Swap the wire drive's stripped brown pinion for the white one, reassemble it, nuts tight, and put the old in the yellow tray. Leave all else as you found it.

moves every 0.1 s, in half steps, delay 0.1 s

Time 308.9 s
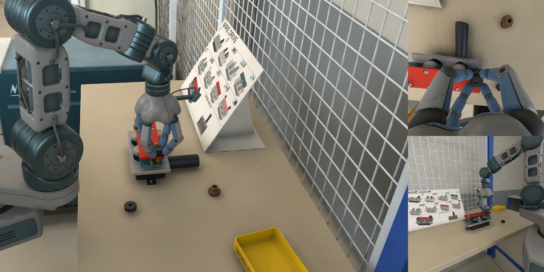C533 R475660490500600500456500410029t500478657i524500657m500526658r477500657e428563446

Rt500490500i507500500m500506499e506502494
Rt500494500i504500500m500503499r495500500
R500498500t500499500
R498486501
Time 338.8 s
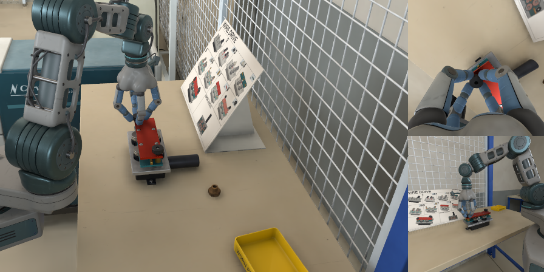C533 R458660528500600500522500402024t500480657i521500657m500522658r478500657e433569465

R502498499500544500500t500496500i504500500m500504500r496500500
R502500499500488500500t500490499i510500499m500510499r491500499
R499500498500434500500t500489500i509500500r490500500
R500500500500402500500t500493500i506500500m500506499r494500500
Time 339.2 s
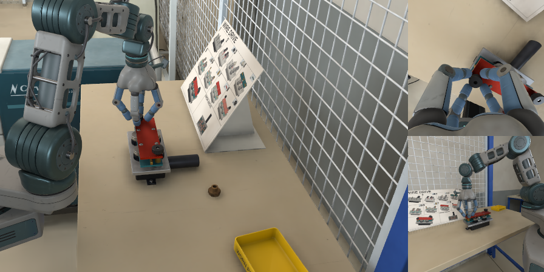C533 R458660528500600500505500400038t500472657i528500657m500528658r472500657e433569465

R500500500500390500500t500499500r498500500
R500500500500390500500t500501500r501500500
R500500500500390500500m500499500
R500500500500390500500
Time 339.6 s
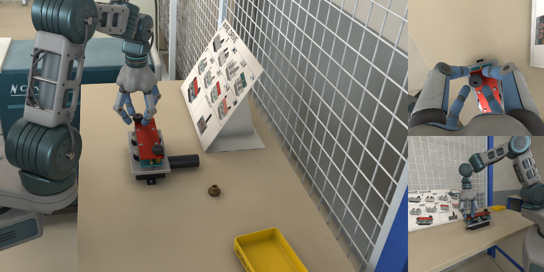C533 R458660528500600500574500433045t500468657i531500657m500532657r468500657e433569465

R500500500500390500500
R500500500500390500500
R500500500500390500500
R500500500500390500500e501508495
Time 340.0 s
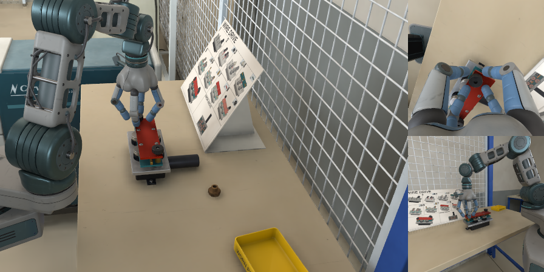C533 R458660528500600500600500497044t500468657i531500657m500531657r469500657e433569465

R500500500500390500500
R499498498500390500500
R498500501500390500500
R500500500500390500500
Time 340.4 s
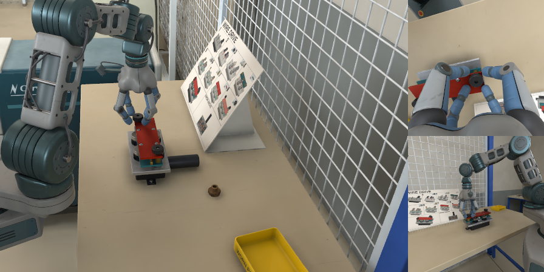C533 R458660527500600500572500570044t500468657i531500657m500531657r469500657e433570464

R500500500500390500500
R500500500499390498500
R500500500499390498500
R500498500500392500500
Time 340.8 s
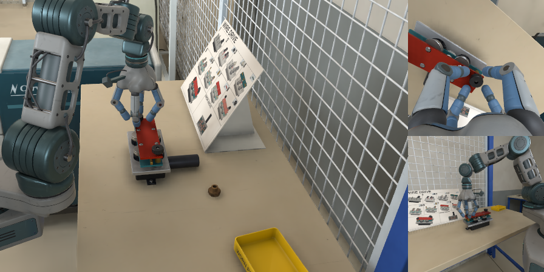C533 R458660528500600500489500599044t500468657i531500657m500531657r469500657e433570464

R500500500500392500500
R500500500500390500500t500505500i496500500m500496500r504500500
R500500500500390500500e500506496
R500500500500390500500t500505500i496500500m500496500r504500500
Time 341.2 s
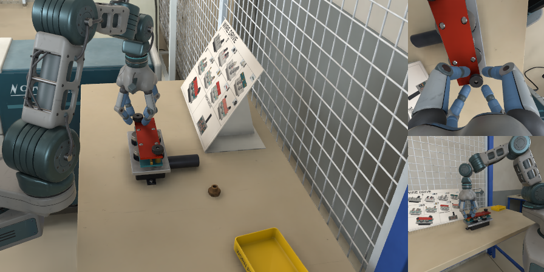C533 R458660528500600500421500562040t500471658i530500657m500530657r470500657e433570465

R500500500500390500500t500505500i496500500m500496500r504500500
R500500500500414500500t500505500i496500500m500496500r504500500
R500500500500458500500t500505500i496500500m500496500r504500500
R500500500502488499500t500505500i496500500m500496500r504500500
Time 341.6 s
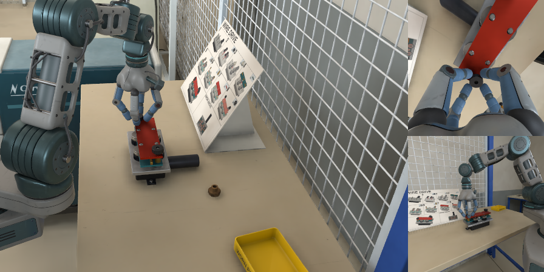C533 R458660528499600500400499499029t500477658i525500657m500525657r475500657e433571464

R500500500t500501500i496500500m500496500r504500500
Ri496500500m500501500r505500500
R500500500500508500500t500505498i495500498m500495498r505500498
R500500500498546501500t500513494i486500493m500484492r515500492
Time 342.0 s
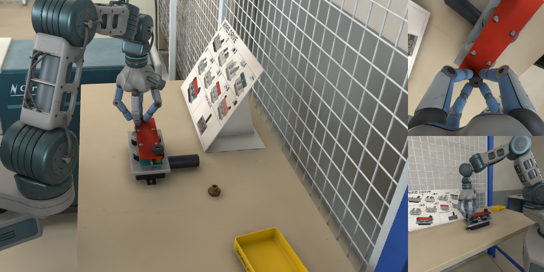C533 R458660528500600501400500498027t500478658i523500658m500524658r477500658e433571464

R500500500498586501500t500518491i477500487m500475487r524500487
R500500500499606498500t500519490i475500485m500473485r526500485
R500498500499610498500
R500498500500610500500i476500486
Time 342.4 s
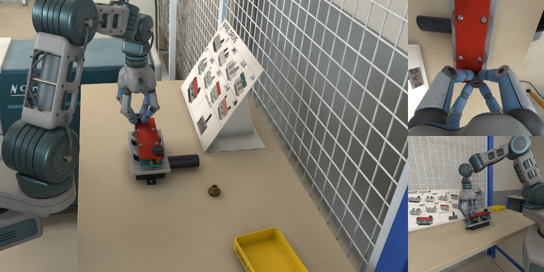C533 R458660527500600500417500555023t500480657i521500657m500522657r479500657e433570465

R500498500500610500500e501504497
R501498502500610500500
R501498502500610500500
R501498502500610500500
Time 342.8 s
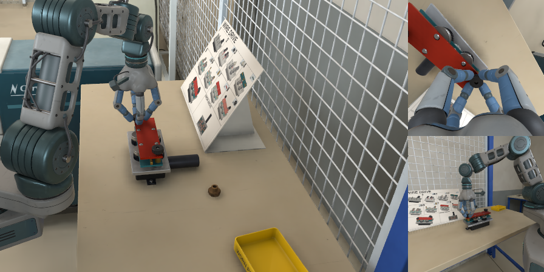C533 R458660527500600500472500596023t500480657i521500657m500522657r479500657e433571465

R501498502502610499500
R501498502502610499500
R503498501500612500500
R503498501500612500500
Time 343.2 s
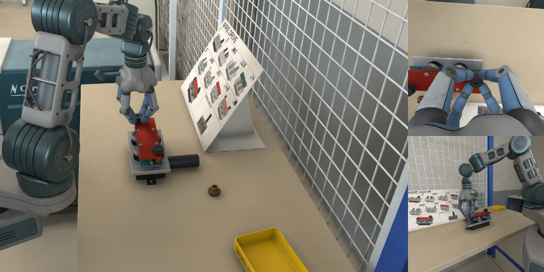C533 R458661527500600500558500582023t500480657i521500657m500522657r479500657e433570465

R503498501500610500500e501504497
R503498501502610499500
R503498501502610499500
R503498501500610500500
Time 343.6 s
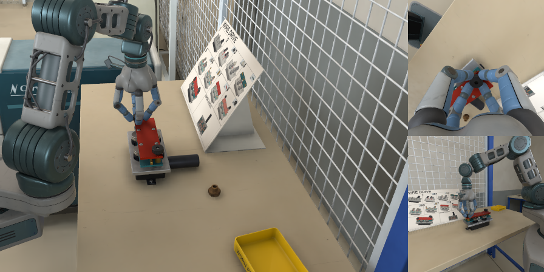C533 R457661528500600500599500515023t500480657i521500657m500522657r479500657e433570465

R504498500500610500500
R503498498500610500500
R503498498502612499500
R503498498502612499500
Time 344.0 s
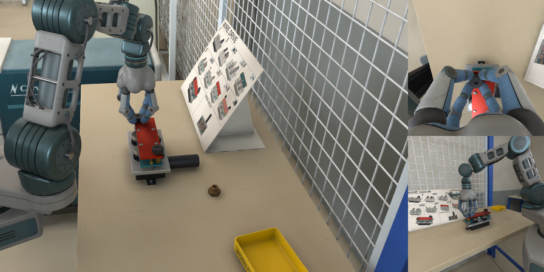C533 R457661528500600500580500440023t500480657i521500657m500522657r479500657e433569465

R503496498500610500500t500513494i481500490m500480490r519500490
R502498499500610500500t500505498i494500497m500493497r507500497e501504497
R502498499500604500500t500499500i501500500m500501500r499500500
R501496497500566500500t500497500i503500500m500503500r497500500
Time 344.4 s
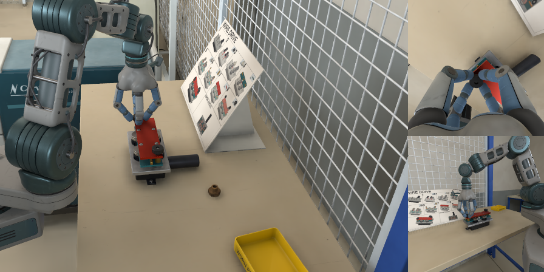C533 R458661528500600500512500401024t500479657i522500657m500523657r478500657e433569465

R502498499500518500500t500495500i505500500m500505500r495500500
R502498499500460500500t500490500i510500500m500510500r491500500
R500500500500414500500t500491500i508500500m500507500
R498500501500394500500t500495500i505500500m500504500r495500500
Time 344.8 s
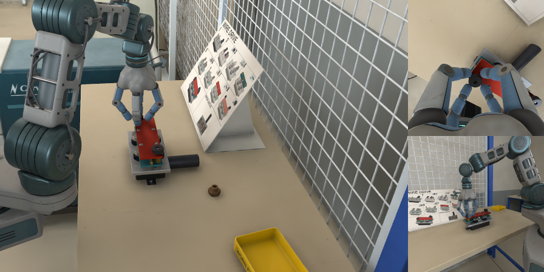C533 R458660527500600500513500401039t500471658i529500657m500529657r471500657e433569465

R500500500500390500500r499500500
R500500500500390500500
R500500500500390500500
R500500500500390500500
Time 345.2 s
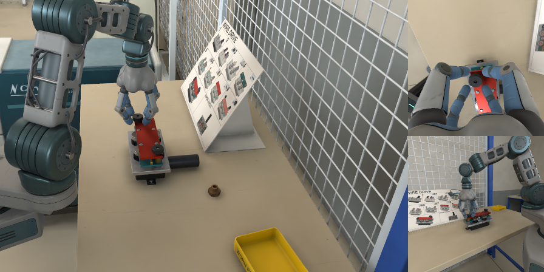C533 R458660528500600500580500440044t500468658i531500657m500532657r469500657e433569465

R500500500500390500500
R500500500500390500500
R500500500500390500500e502508499
R500500500500390500500
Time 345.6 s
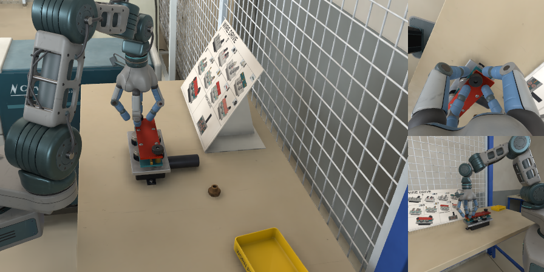C533 R458660528500600500599500517044t500468658i531500657m500532657r469500657e433569465

R501500497500390500500
R500500500500390500500
R500500500500390500500
R500500500500390500500
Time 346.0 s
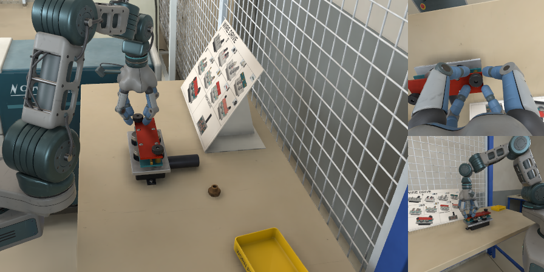C533 R458660528500600500564500577044t500468658i531500657m500532657r469500657e433570464

R500500500500390500500
R500500500500390500500
R500500500499392498500
R500500500499392498500
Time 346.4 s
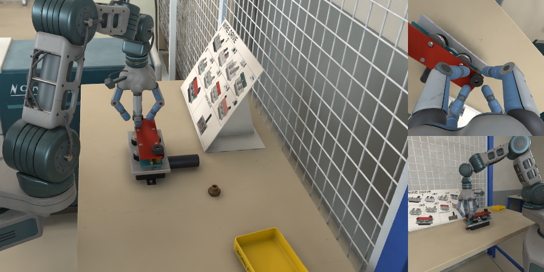C533 R458660528500600500490500599044t500468658i531500657m500532657r469500657e433570464

R498500501500390500500t500505500i496500500m500496500r505500500e500506496
R500500500500390500500
R501500497500390500500t500505500m500496500r505500500
R500500500500390500500t500505500i496500501m500496500r505500500
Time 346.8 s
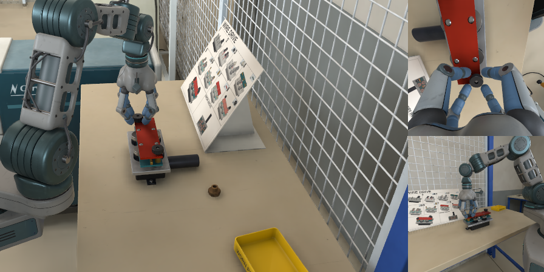C533 R458660527500600500416500554037t500473658i529500657m500529657r473500657e433571464

R498500501500398500500t500505500i496500501m500496500r505500500
R500498500500434500500t500505500i496500500m500496500r505500500
Rt500505500i495500500m500496500r505500500
R500500500t500501500i494500500m500496500r500500499
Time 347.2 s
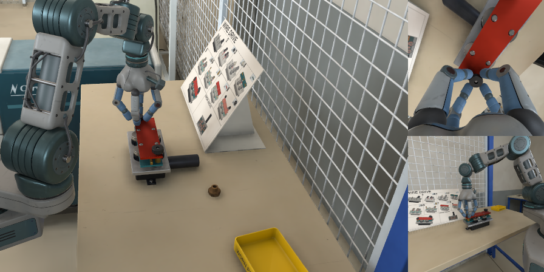C533 R458660527500600500400500499028t500477658i525500658m500525657r477500658e433571464

Rm500501500r499500500
Rt500505498i495500498m500494498r508500497
R500500500500524500500t500512495i488500493m500486494r517500493
R500500500500566500500t500515493i482500489m500480490r522500489
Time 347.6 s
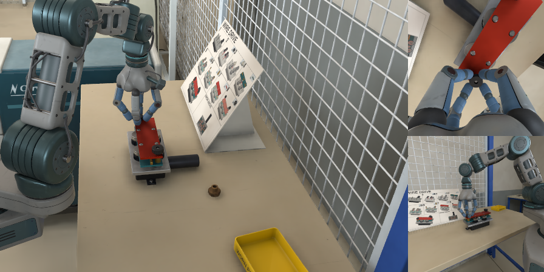C533 R458660527500600500400500499026t500479658i522500658m500523657r478500658e433570464

R500500500500598500500t500515493i480500489m500480490r522500489
R500500500500610500500t500516492i478500488m500477488r524500487
R500500500500610500500t500517491i476500487m500475487r526500486e500502500
R500498500500610500500t500518491i475500486m500474486r527500485
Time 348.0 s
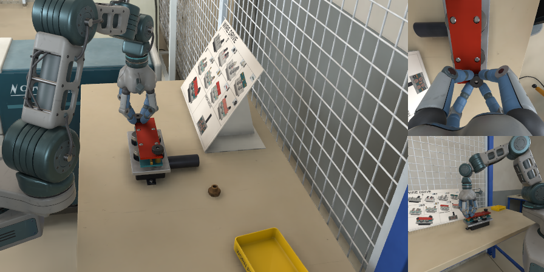C533 R458660527500600500423500563023t500480657i521500657m500522657r479500657e433570464

R501498502500610500500
R501500502500610500500
R501498502500610500500
R501498502500610500500e501506497
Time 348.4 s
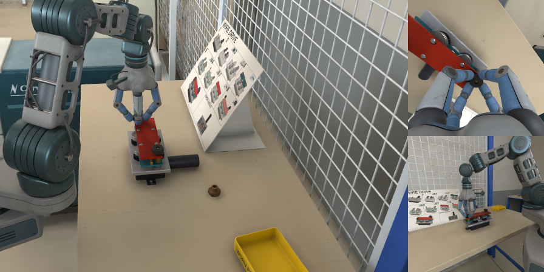C533 R458660527500600500491500600023t500480657i521500657m500522657r479500657e433570464

R501498502500610500500
R501498502500610500500
R503498501500612500500
R503498501502612499500
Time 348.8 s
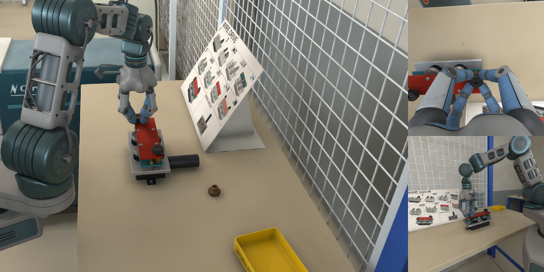C533 R457660527500600499566500576023t500480657i521500657m500522657r479500657e433570465

R503498501502610499500
R503498501500610500500
R503498501500610500500
R503498501500612500500
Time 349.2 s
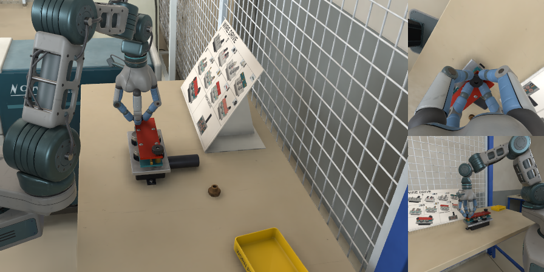C533 R457660528500600500599500515023t500480657i521500657m500522657r479500657e433570465

R504498500502612499500
R504498500502612499500
R503498498502612499500e501502497
R503498498500612500500
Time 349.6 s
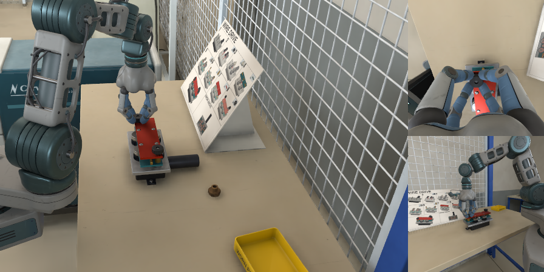C533 R457660528500600500574500433023t500480657i521500657m500522657r479500657e433569465

R503498498500614500500
R503498498500614500500
R503498498500590500500t500518490m499474485
R502498496500548500500m499472484
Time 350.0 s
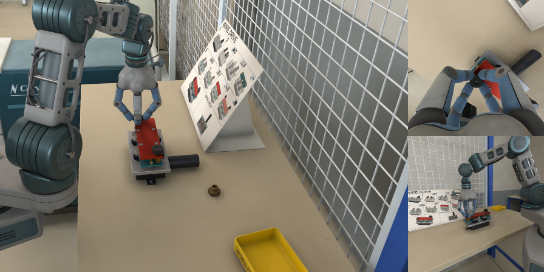C533 R458660528500600500505500400023t500481657i521500657m500523657r479500657e433569465

hold
Rm499473485
Rm499474485
Rt500513493i481500490m499480489r521500489
Rt500505498i493500497m500493497r507500497
Rt500499500i501500500m500501500r499500500
Rt500497500i503500500m500503500r497500500
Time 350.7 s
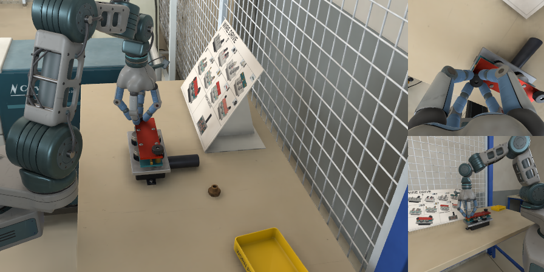C533 R458660528500600500494500400024t500480657i521500657m500523657r479500658e433569465

R501500497t500495500i505500500m500505500r495500500
Rt500490500i511500500m500510500r491500500
Rt500489499i508500500m500507500r492500499
Rt500494500i505500500m500504500r495500500
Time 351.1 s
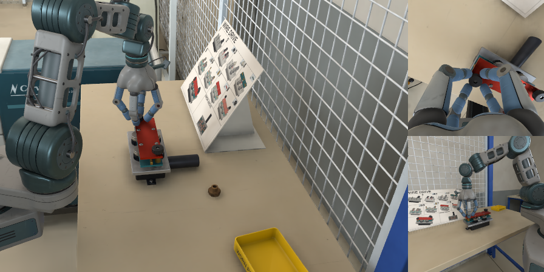C533 R458660527500600500493500400032t500475657i525500657m500526657r474500658e433569465

Rt500499500
hold
R500498500
R500486500
R500472500t500505500i496500500m500495500r506500500
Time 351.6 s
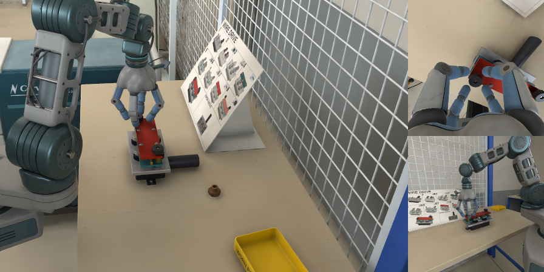C533 R458660527500600500492500400045t500468657i532500657m500532657r468500658e433569465

R503460498
R508458493500496500500t500505500i496500500m500495500r506500500
R521474481500488500500t500505500i496500500m500495500r505500500
R537494469500478500500i496500500m500496500
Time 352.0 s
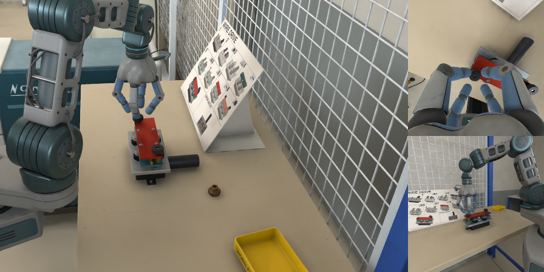C533 R459653527500600500494500400036t500473657i528500657m500527657r473500658e432568463

R554506454498470501500t500501500i499500500m500499500r502500499
R563510446499464498500t500505498i492500497m500492497r509500496
R566510442500462500500t500501500i498500500m500499500r501500500
R566510440500462500500t500504498i494500497m500493497r507500497e520510472
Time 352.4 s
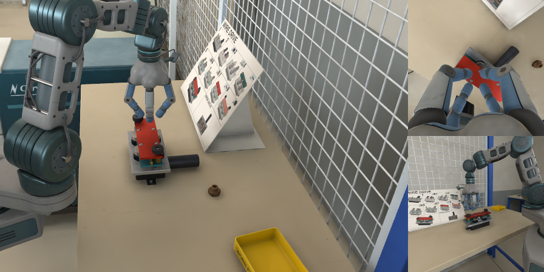C533 R469653518500600500514500401028t500477657i524500657m500524657r478500657e434567458

R569510440500462500500t500508497i489500495m500488495r512500495
R569510440500462500500t500499501i501500501m500502501r497500501
R569512443499462498500t500496502
R567520441499462498500i507500504
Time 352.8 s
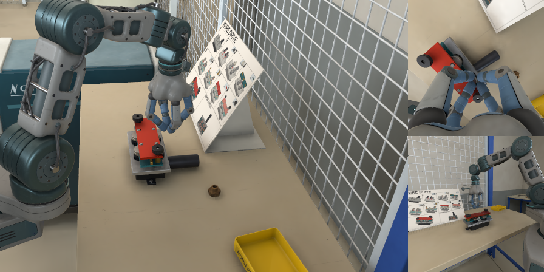C533 R483655506499600500541500409013t500483655i516500653m500515654r486500654e439569453

R566534440500462500500
R567546441502460499500
R569554443502460499500
R567554444499462498500
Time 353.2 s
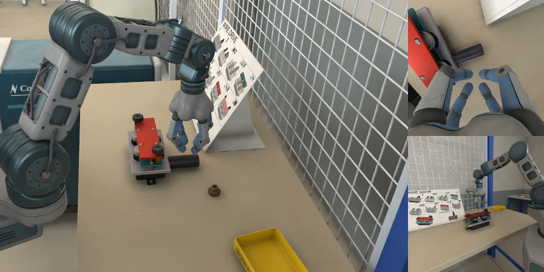C533 R496660495499600500562500422026t500477657i522500657m500522657r478500657e446572450

R562550447499466498500
R552544455499470498500
R538532466501478497500
R524520479500486500500
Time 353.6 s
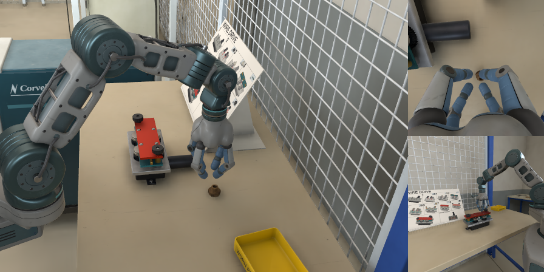C533 R510672483500600500582500443027t500477657i523500657m500523657r477500657e454578449

R511508491
R503502498
hold
hold
